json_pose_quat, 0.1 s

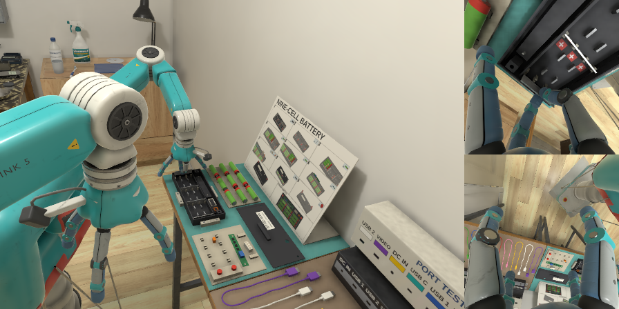R 344 -238 329, 0 0 -100, 0 100 0, 126, tips 0 -73 123, 72 0 123, 0 72 123, -72 0 123. L 324 364 41, -6 15 -99, 45 -88 -16, 0, tips 0 5 123, 82 0 119, 0 -6 122, -77 0 122. Base. Camera 484 -544 699, 1 85 -53, 99 6 11
{"right": {"position": [0.344, -0.238, 0.329], "rotation": [0.001, 0.000, -1.000, 0.000], "gripper": 0.126, "thumb": [0.000, -0.073, 0.123], "index": [0.072, 0.000, 0.123], "middle": [0.000, 0.072, 0.123], "ring": [-0.072, 0.000, 0.123]}, "left": {"position": [0.324, 0.364, 0.041], "rotation": [0.080, -0.969, -0.232, 0.012], "gripper": 0.000, "thumb": [0.000, 0.005, 0.123], "index": [0.082, 0.000, 0.119], "middle": [0.000, -0.006, 0.122], "ring": [-0.077, 0.000, 0.122]}, "base": [0.000, 0.000, 0.000]}

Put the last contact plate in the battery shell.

{"left": {"position": [0.324, 0.365, 0.037], "rotation": [0.081, -0.969, -0.232, 0.011], "thumb": [0.000, -0.004, 0.118], "middle": [0.000, 0.006, 0.115]}}
